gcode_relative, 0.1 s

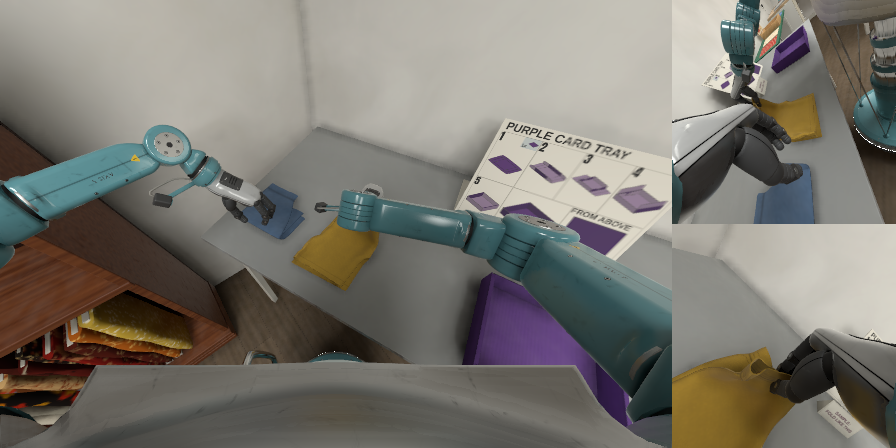R 511 -89 104, 16 -8 -98, 87 -46 18, 0, tips 14 33 124, 20 49 125, 5 48 126. L 452 203 154, 0 0 -100, 3 100 0, 35, tips 15 -22 125, 21 -72 126, 4 -72 125. Base. Head 0 55. Camera 124 0 601, 57 0 -82, 0 -100 0

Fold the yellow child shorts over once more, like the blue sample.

T1 G91 G1 X0.0 Y0.0 Z0.0 A0.0 B0.0 C0.0 S0.0
